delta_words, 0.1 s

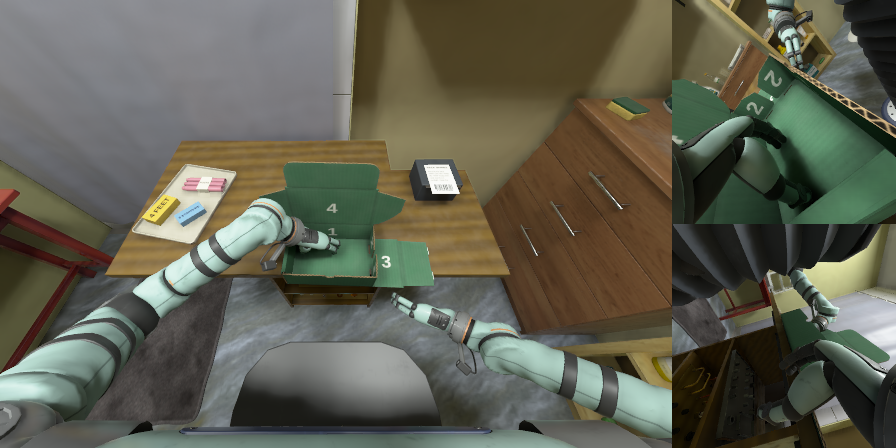R 175 587 137, -29 78 56, -87 -46 18, 54, tips 13 6 105, 18 72 106, 3 73 105. L -45 543 259, 0 99 14, -100 1 -6, 65, tips 11 -1 104, 17 -78 105, 4 -78 105. Base. Head 0 48. Camera 1318, 0 84 54, 100 0 0

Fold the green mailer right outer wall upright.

R left 5 down 15 away 20 tipaway 1 cw 1 open 1t500499500i500500500m500500500 L left 1 down 10 away 1 tipleft 1 close 1t502499500i501501501m500500500 B500500500
